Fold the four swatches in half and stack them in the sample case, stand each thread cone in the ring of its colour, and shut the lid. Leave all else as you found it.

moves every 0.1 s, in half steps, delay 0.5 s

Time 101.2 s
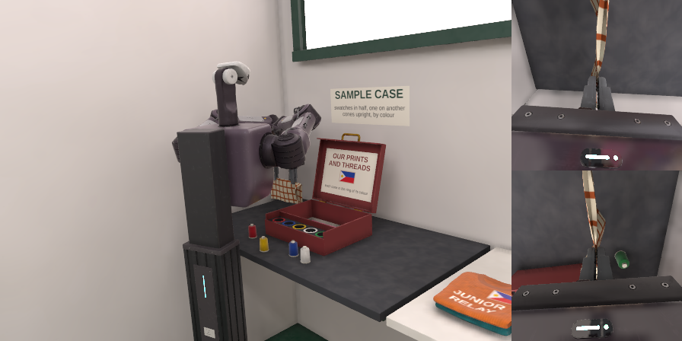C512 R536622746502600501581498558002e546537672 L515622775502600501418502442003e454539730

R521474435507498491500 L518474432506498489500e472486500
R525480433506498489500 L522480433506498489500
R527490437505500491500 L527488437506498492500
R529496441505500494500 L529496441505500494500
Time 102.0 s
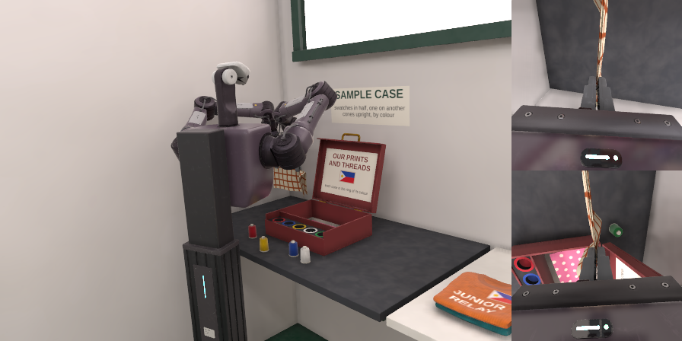C512 R542604727513599510578484560002e561517653 L520604755513599510421516441003e439525729

R534498440504500495500e529494447 L533498442505500494500
R536500442502500494500 L533498442504500495500
R535502443502500494500 L535500443502502497500e537496486
R536500444504502495500 L536502444504500495500e539496483
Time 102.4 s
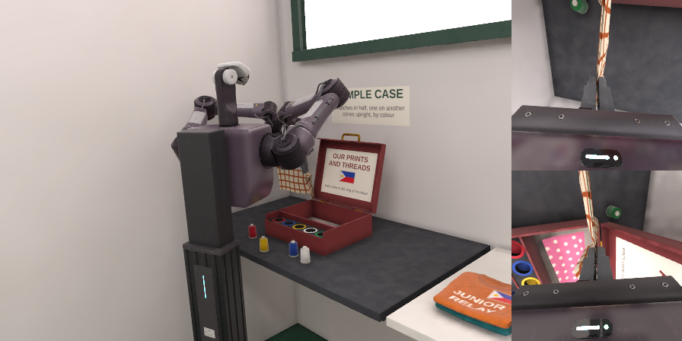C512 R549604713519597514577477559002e572515640 L527604741518597514423523441003e441524728

R538500446502502497500 L538500446504500495500e542498482
R541500445501500496500 L539500447502500497500e546502480
R542502447501500496500 L542502447501500496500e549504477
R542504447502500497500 L544504448501500496500
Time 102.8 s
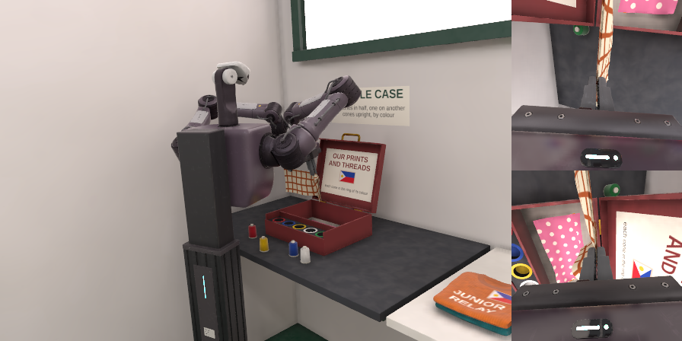C512 R557604701523596517576471559002e578515627 L535604729522596517423528442003e448524726

R544506448502500497500 L542506449502500497500
R543508452 L540508453
R538514459500500497500e515528448 L537514460
R533522465e512528459 L532524466
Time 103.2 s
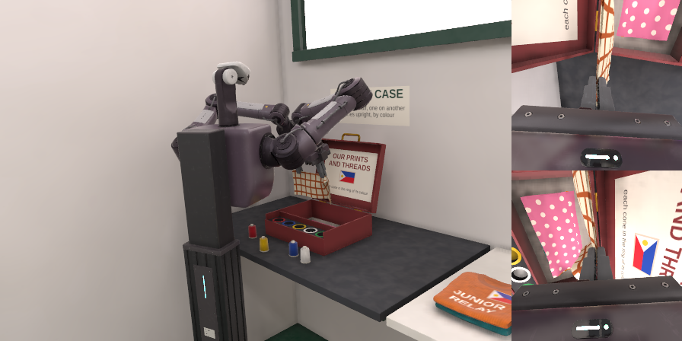C512 R566605689526595519575468558002e584518613 L544605717525595519424532443003e458523721

R525538474e517538472 L525540474
R520552481 L519552482
R510554490 L510552490
R501546496 L501546496
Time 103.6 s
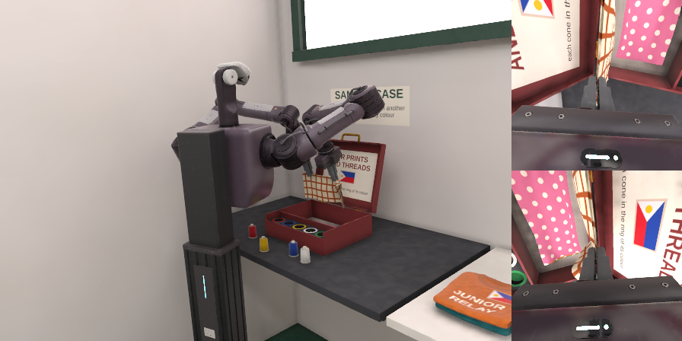C512 R576607678527594520575466557002e589525599 L554607706526594521425533443003e469525715

R496536499 L496538499
R496530499 L493532499
R496526499e510524503 L496526499
R498518499 L498518499
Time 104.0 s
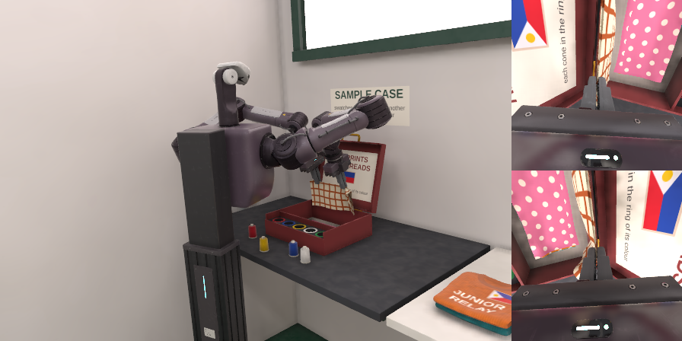C512 R582616672527594520575466557002e592533595 L560616701526594520425533443003e476531712

R500508497 L498508499
hold
R496498499
hold
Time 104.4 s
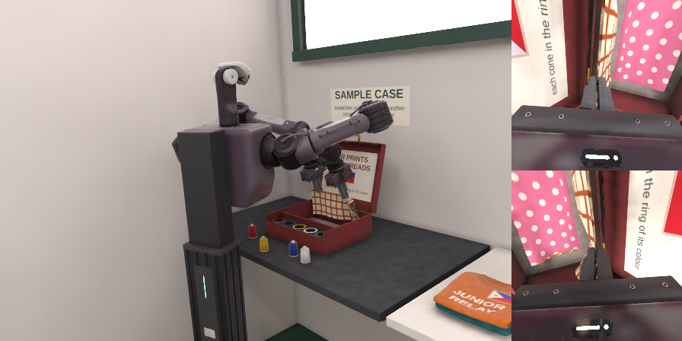C512 R582624672528594520575466557002e593535596 L560624701527594520425534443003e477534713

hold
hold
hold
hold
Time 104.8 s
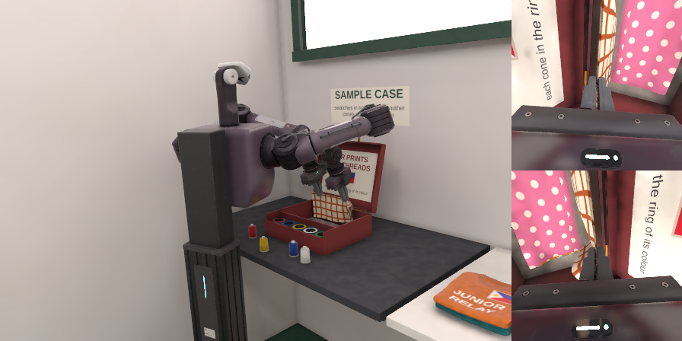C512 R582627672527594520575466557002e594538596 L560627700527594520425534443003e477536713

hold
hold
hold
hold
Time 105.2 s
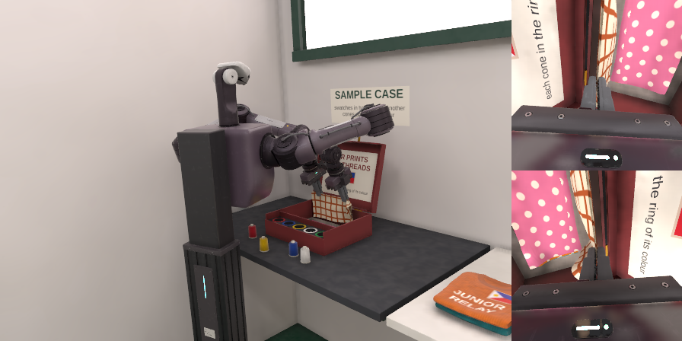C512 R582627672527594520574466557002e594538596 L560627700527594520425534443003e477536713

hold
hold
hold
R493502499503500500500 L494504501501500498500
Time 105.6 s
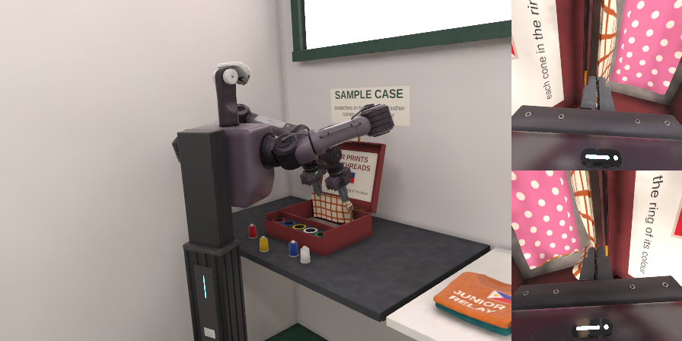C512 R582627672527594520575466557002e594538596 L560627700527594520425534443003e477536713

R487508500 L490508503
R484512498 L487512497
R483516492 L485516493
R481518488 L481518488
R480518484e506518499 L478520483
R476518481499500502500e507524498 L476518481
R475518483 L475518483499500502500
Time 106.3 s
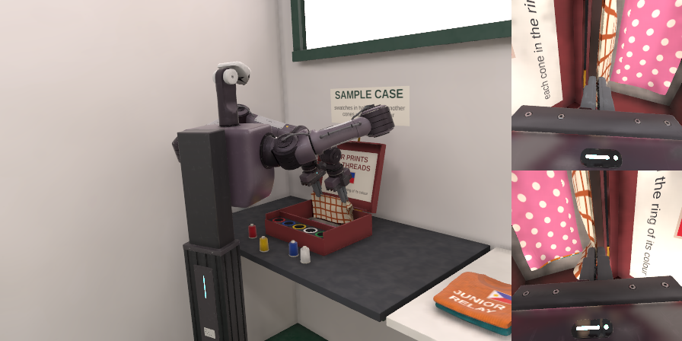C512 R581628672527594521574465557002e594538597 L559628701527594521425534443003e477536714

R474518485499500502500 L474518485
R475518483498500503500 L474518485499498502500
R475518483498500503500 L475520483498500503500
R476520481498500503500 L476520481496500505500
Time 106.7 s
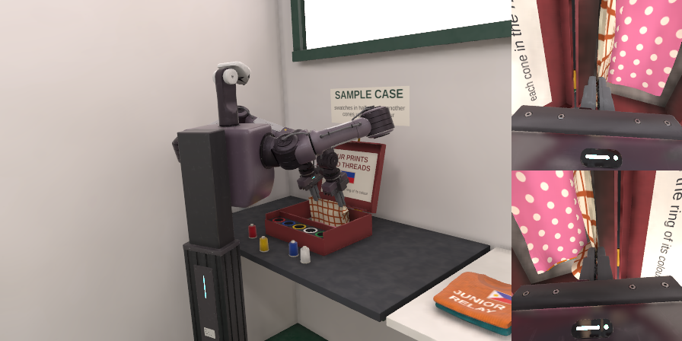C512 R577632670527594521575466557002e595541597 L556633698527594521425534443003e476538715

R478520483496500505500 L476520481496500505500
R477520484496500505500 L477520484496500505500
R475520483496500505500e504522501 L477520484495500506500
R475520483495500506500e505526497 L475520483495500506500
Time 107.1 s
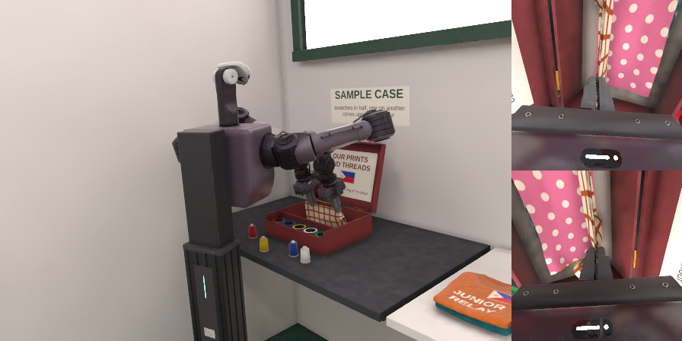C512 R572637666525595520575468557002e595543599 L551637694526595520425533443003e476540716

R478518485495500506500e503514502 L477518484496500505500
R481514488496500505500 L480516487496500505500
R485512490496500505500 L485512490496500505500
R488508493 L489508494498500503500
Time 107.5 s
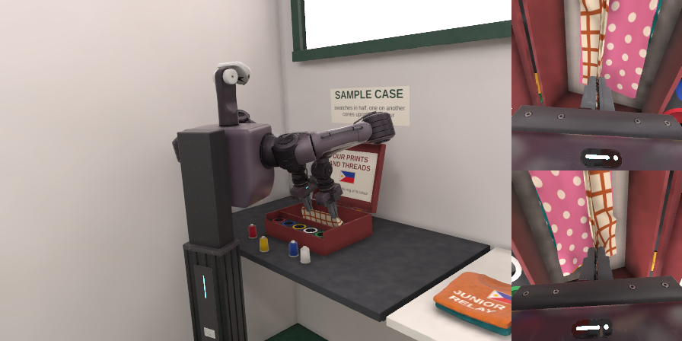C512 R568642662522596517576472558002e596546600 L546642691522596517424528442003e476543717

R494502495499500502500 L494502495499500502500
L497500498
hold
R497498500
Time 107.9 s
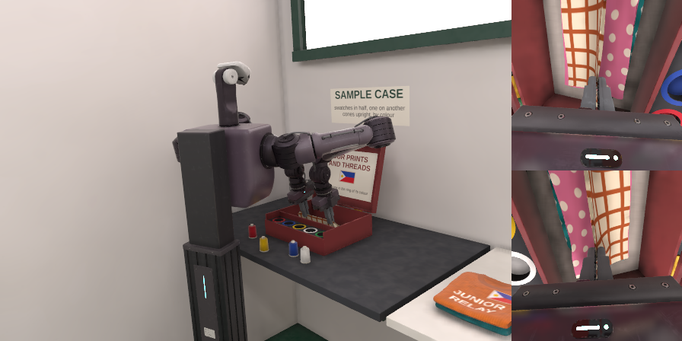C512 R564646659518597514578478559002e596548600 L542646688518597514423523441003e476545717

hold
hold
hold
L498498499
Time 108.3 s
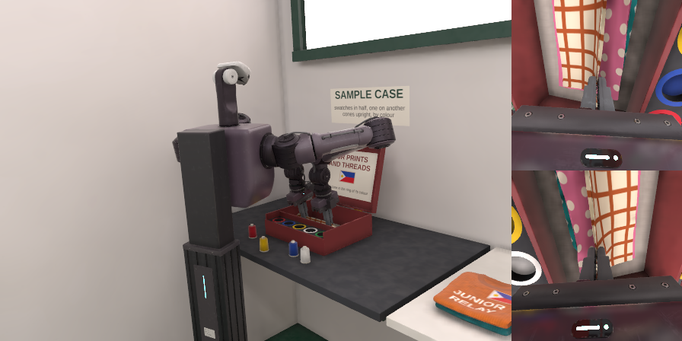C512 R563647659516598513578479559002e596549600 L541647687517598513422521441003e477546717

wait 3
R494504495 L492504494
R489510491 L487508490
R485512490e502518504 L483512489499500502500
R483510489e502518504 L485512490
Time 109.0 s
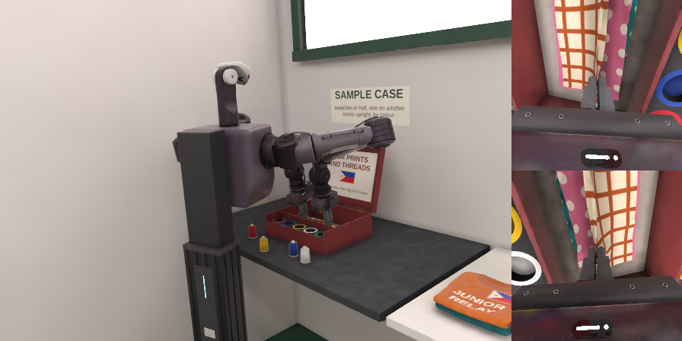C512 R563647659516598513578479559002e596549600 L541647687517598513422521441003e477546717

R487508490e502514501 L488510493
R489506494500500500524 L491506493501500498523
hold
hold
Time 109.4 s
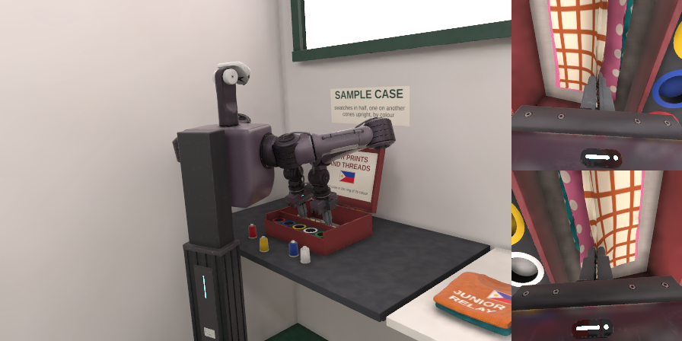C512 R561649657516598513578479559002e597550601 L539649685516598513422521441003e477547718

hold
hold
hold
R497498498 L496498499499500502500
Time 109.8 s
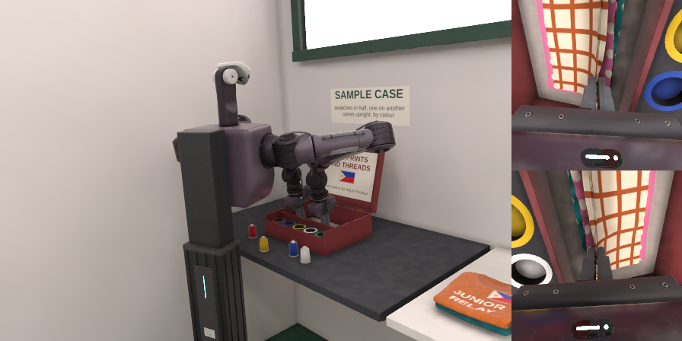C512 R559650656516598513578479559002e597552602 L538650684517598513422521441003e477548718

R492498494494500508500 L491498495493500509500
R488496493486500517500 L487496490486500517500
R486494492484500520500 L487492490484500520500
R486488492484500520500 L487488490484500520500
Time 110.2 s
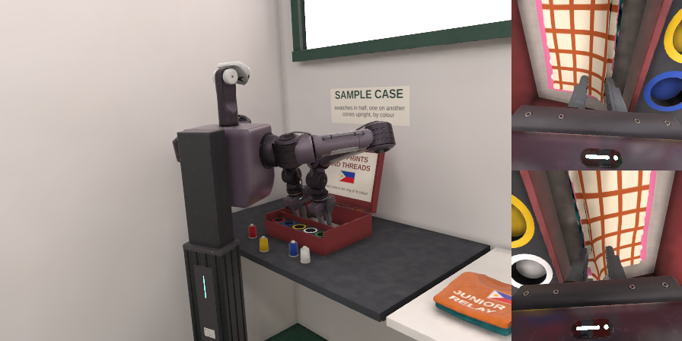C512 R559650656516598513578479559026e597552601 L538650684517598513422521441026e477548718

R492470494490500513500 L491472495490500513500
R497454498 L496454499
R497440500 L497440500
R500434503500500500514 L500434503500500500515e494462495
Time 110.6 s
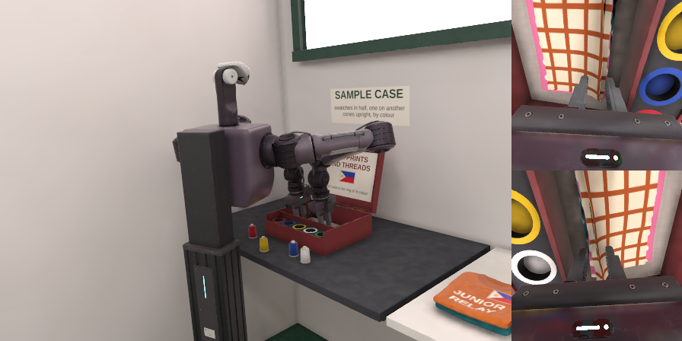C512 R557650655506600505579492560026e597552600 L536650683506600505421507440026e477548717

R505438507 L506438505e496446486
R508444506500500500529e493470492 L508444506500500500529e495446483
R508458506e492470497 L508458506
R505472507e496480499 L503472505
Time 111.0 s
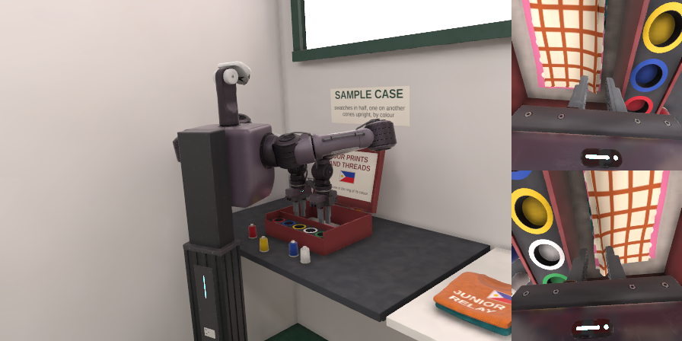C512 R557643654500600500580500561026e596550598 L535642682500600500420500439026e477546718

R502486504e498492503 L500486503
Re499496502
hold
R497498498
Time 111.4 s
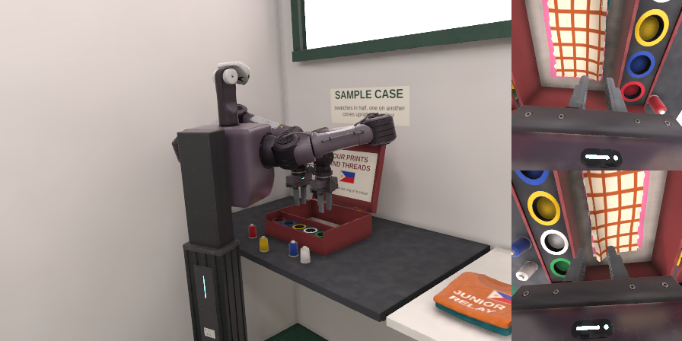C512 R559629655500600501580499561038e595545594 L537629683500600500420500439026e475536716

hold
hold
hold
L495498509498500499500
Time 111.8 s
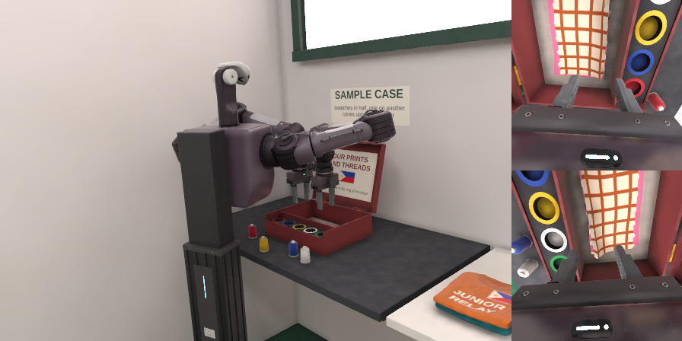C512 R559627656500600500580500561055e595542594 L538627684500600500420500439055e474534715

L494498521497498498500
L492500529495498496500
L493500538494498495500
L492500549492496494500
L493500558491496493500
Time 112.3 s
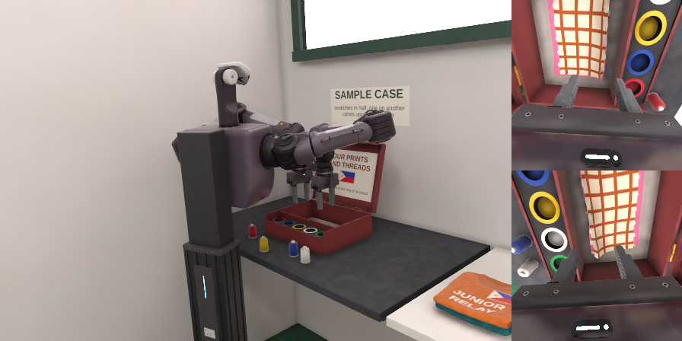C512 R559627656500600500580500561055e594542594 L538627684500600500420500440055e474534716

L494500562490496490500
L496500566490496490500
L501502567489496491500e465508521
L504502567489496491500
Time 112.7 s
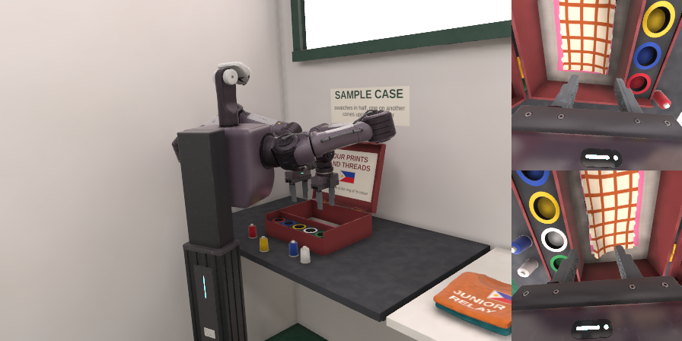C512 R559627656500600500580500561055e594542594 L537627692503600496421500438055e467535721

L508502565489496489500
L509504563489496489500
L512506566487496487500
L516512566486496486500
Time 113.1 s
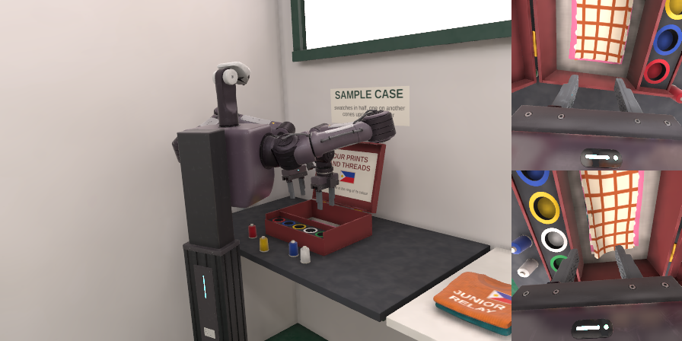C512 R559627656500600500580500561055e594542594 L536627704509599489423500436055e459537727

L519516569486496486500
L521520567486496486500
L524522560486496486500
L529524551486496486500
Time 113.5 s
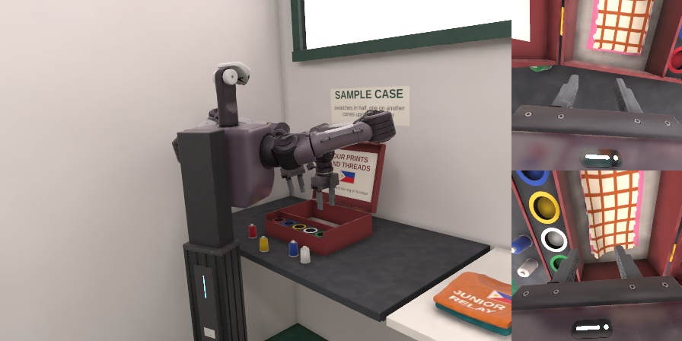C512 R559627656500600500580500561055e594542594 L539628721518596479425500434055e452541731

L536524539489498489500
L543526523491498488500
L553532504493498489500
L557538489495498493500
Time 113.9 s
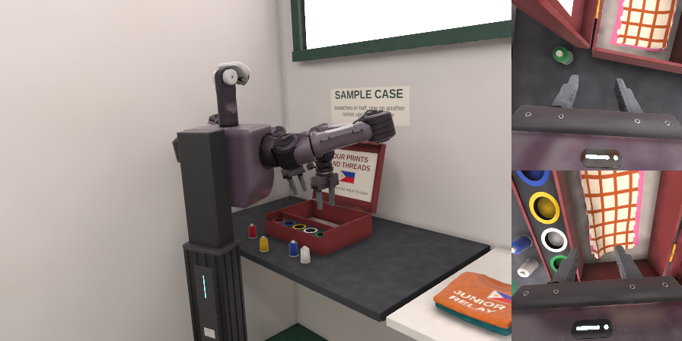C512 R559627656500600500580500561055e594542594 L543632734527591470427500432055e453547732

L547538479497500498500
L530540475
L519538476
L510534480
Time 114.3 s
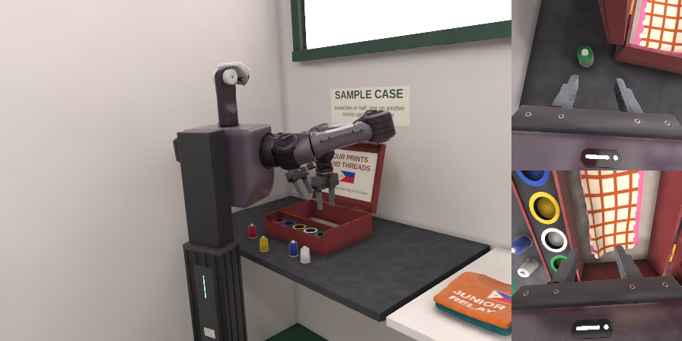C512 R559627656500600500580500561055e594542593 L553639744537585462428500430055e465558728

L507528485
L504520488
hold
L497500498
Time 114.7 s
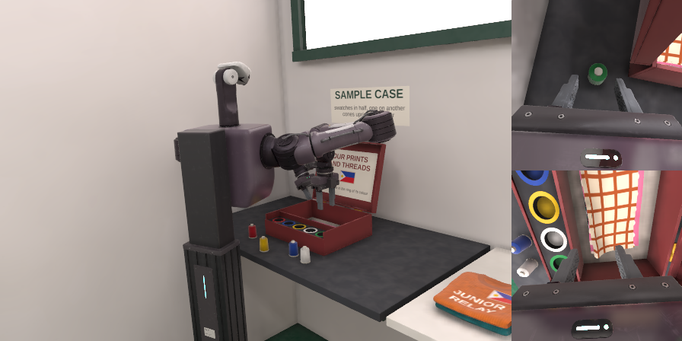C512 R560627656500600500580500561055e594542594 L563648739538583460428499430055e475566720

hold
hold
hold
hold
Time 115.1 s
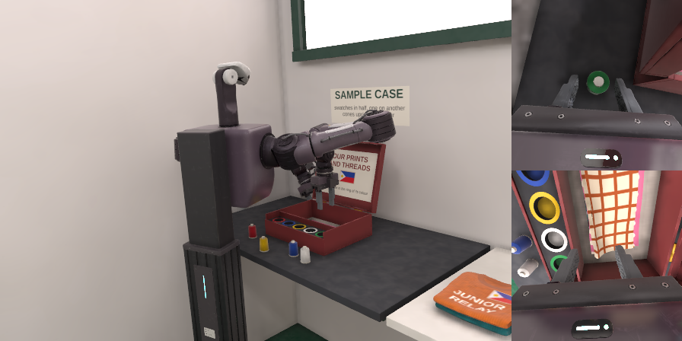C512 R559627656500600500580500561055e594542594 L565654737538583460428499430055e477570717

L492498497
L491498495
hold
hold
hold
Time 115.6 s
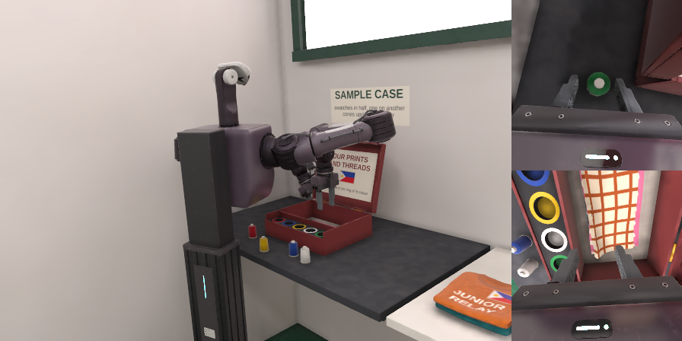C512 R559627656500600500580500561055e594542594 L565654737538583460428500430055e478570717

L495496496500500497495
hold
hold
hold
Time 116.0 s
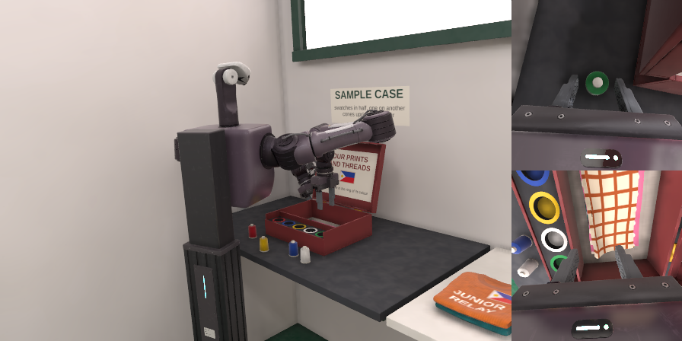C512 R559627656500600500580500561055e594542594 L565654736538583460428500430055e477570718

L497498498500500500495
hold
L495498496500500500495
hold
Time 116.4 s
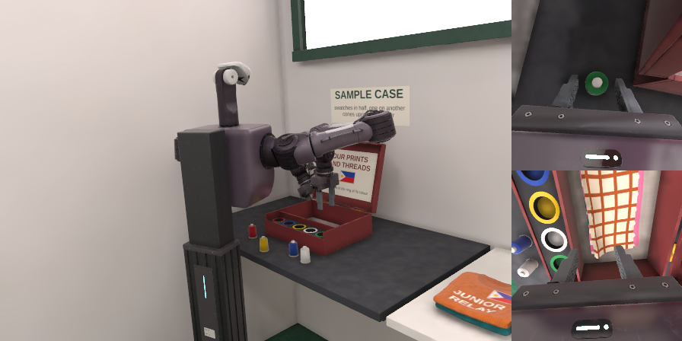C512 R559627656500600500580500561055e594542594 L565654736539583460428500430051e476569719

L494498498500500500495
hold
L495498496500500500495
hold
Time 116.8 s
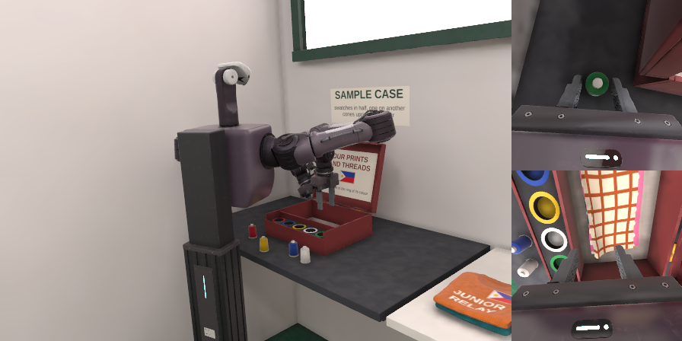C512 R559627656500600500580500561055e594542594 L565654736539583460428500430040e476570718

L495498496500500500495
hold
L496498499500500500495
hold
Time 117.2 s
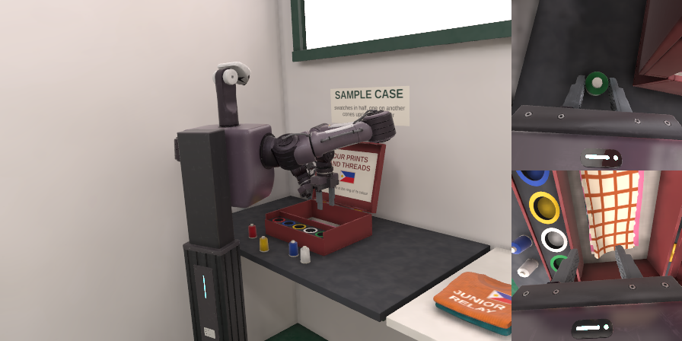C512 R559627656500600500580500561055e594542594 L565654736539583460428500430033e476570718

hold
hold
L489492501
L482484506
L476472511500498500500
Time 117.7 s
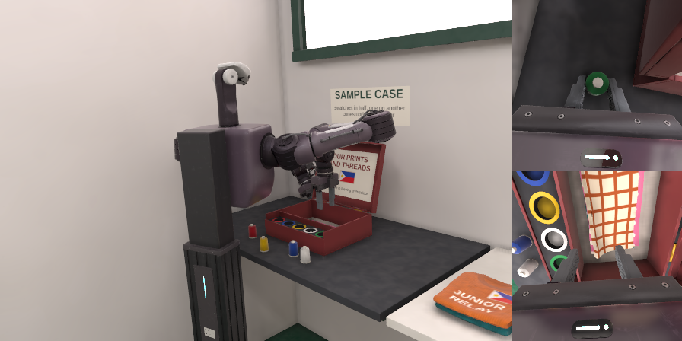C512 R559627656500600500580500561055e594542594 L565654736539583460428500430032e477570718

L471464510500496500500
L465450508500494500500e449460539
L462438503500490500500e437456542
L464436494500486500500
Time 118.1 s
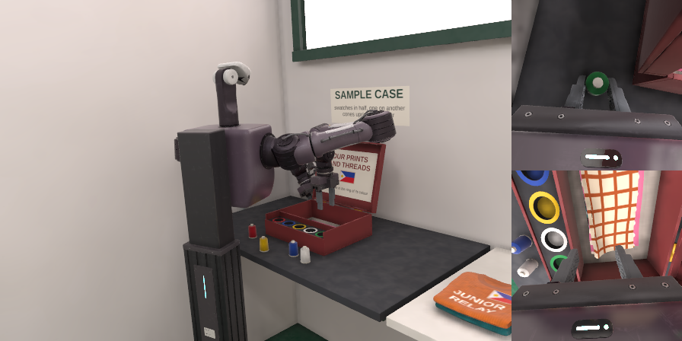C512 R559627656500600500580500561055e594542594 L564653737539583460428500430032e476569719

L467440484498482499500
L468446472498476499500
L468452467500470500500
L466456463500468500500
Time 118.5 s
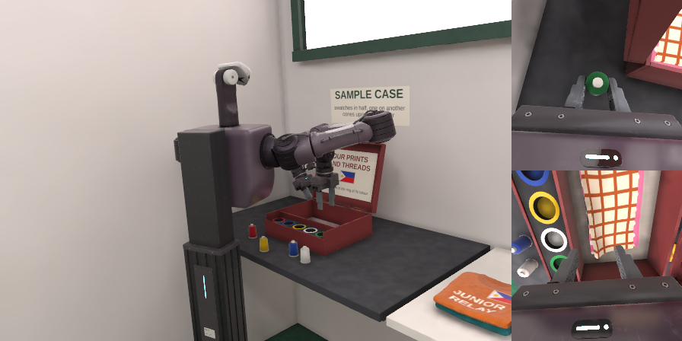C512 R559627656500600500580500561055e594542594 L557642740541583462432500427032e463560729

L465460460500468500500
L467470458499468502500
L471482459497468500500e461498505
L498500503500500500500
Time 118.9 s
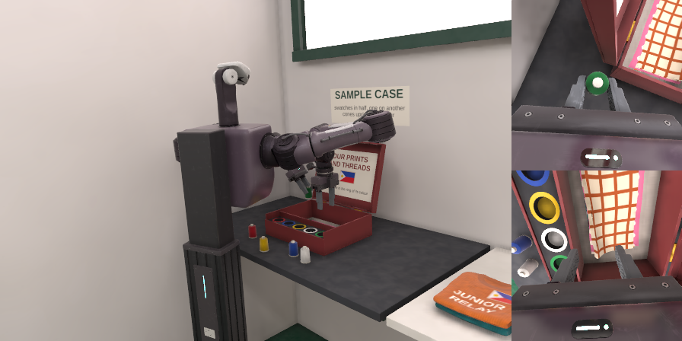C512 R559627656500600500580500561055e594542593 L551632736547583469444500417032e449557735

hold
hold
hold
hold
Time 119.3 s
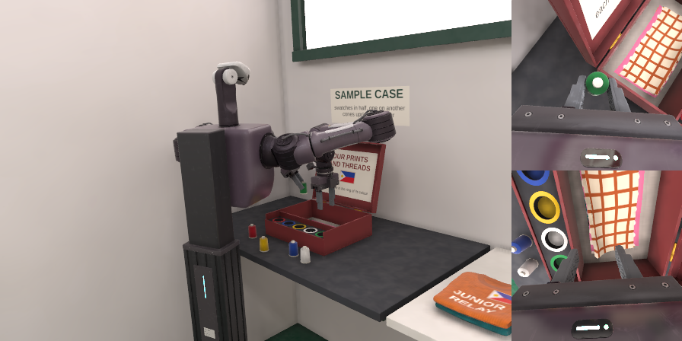C512 R559627655500600501580500560055e594542593 L546625728552583480462501407032e435556738

hold
B494499493
B483498478
B469496461
B457495448
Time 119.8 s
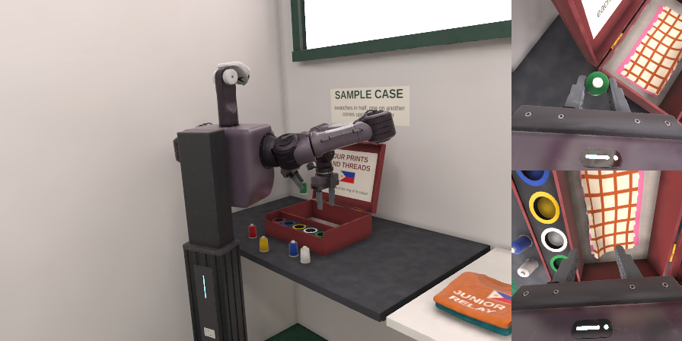C512 R559627656500600500580500561055e594542594 L546625729552583479462500407032e435556738

B449495440
B447495436
B449495437
B455495444
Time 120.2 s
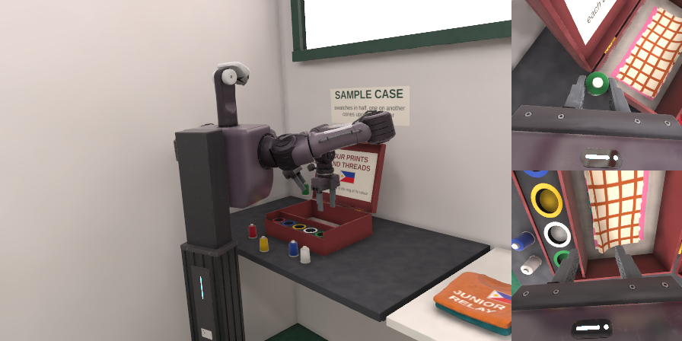C512 R559627645500600500583500555055e590542579 L550626718550583475456500410032e440556733

B465496457
B478498472
B491500488
hold
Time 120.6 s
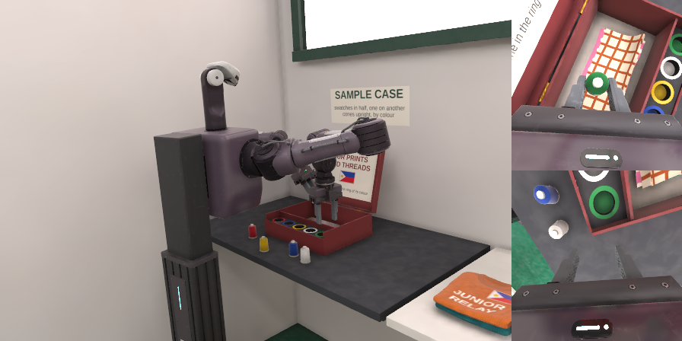C512 R550627604500600501592499538055e569542536 L556624678545583467440501420032e451556716

hold
hold
hold
hold
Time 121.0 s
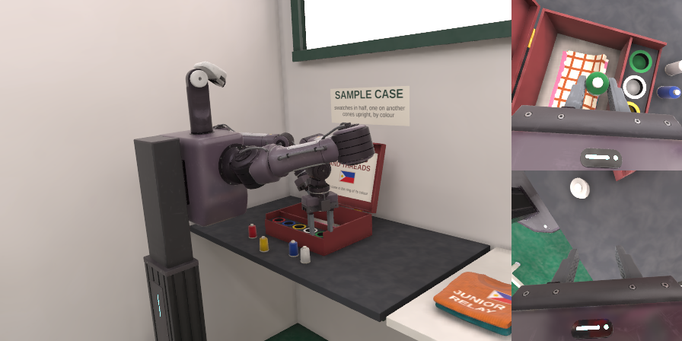C512 R544627586500600501596499530055e556542517 L556625659542583463433501426032e456556706

hold
hold
hold
hold
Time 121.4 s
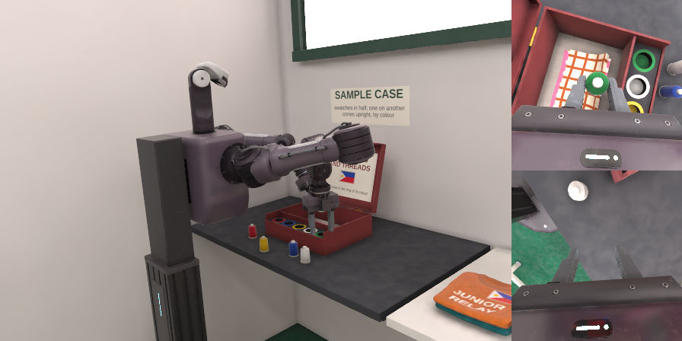C512 R544627588500600500595500530055e556542517 L557625661541583463433500426032e456556707

L497498490500496500500
L499496479500492500500
L502496468500486500500
L504498460498480499500
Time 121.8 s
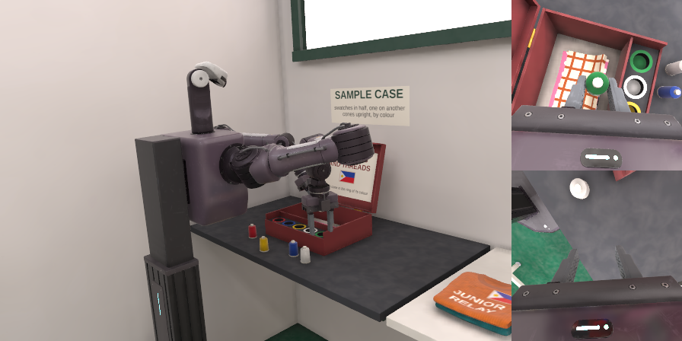C512 R544627588500600500595500530055e556542517 L556625660542583463433500426032e456556707

L503498454498478499500
L500498452500476500500
L496496453500476500500
L493498454500476500500
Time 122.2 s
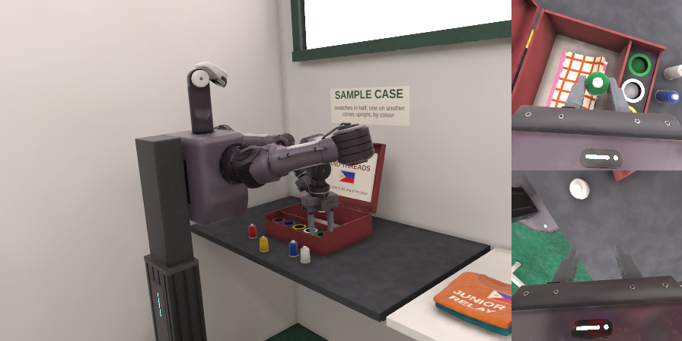C512 R544627587500600500595500530055e556542517 L557625657543583465436500423032e456557706

L489500456500476500500
L485500458498474499500
L481502460498474499500e524500486
L477508459500476500500
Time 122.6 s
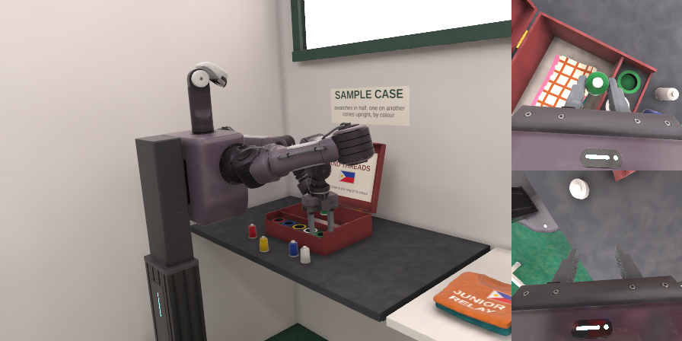C512 R544627587500600500595500530055e556542517 L558624646549583473453500412032e460559704

L479512465500478500500
L484518475500480500500
L490530484500486500500
L492538491
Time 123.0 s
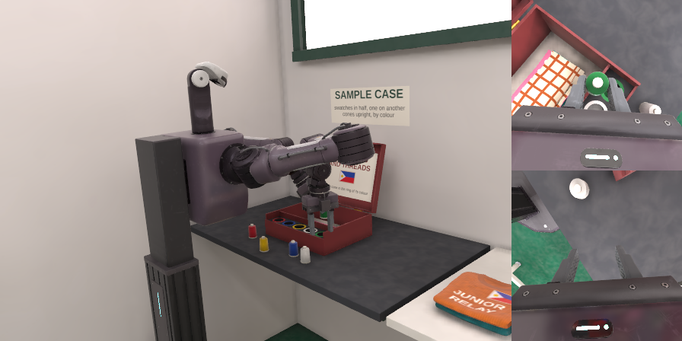C512 R544627587500600500595500530055e556542517 L555625636554583483471499404032e465560701

L494534498500498500500
L496524499
L496514499
hold
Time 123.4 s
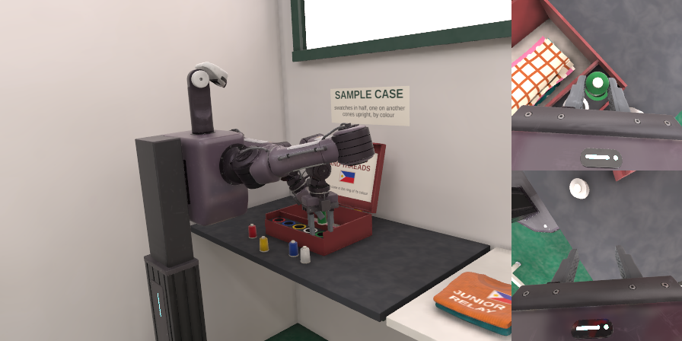C512 R544627587500600500595500530055e556542517 L552630630556583491485499401032e470562697

hold
hold
hold
L500498500
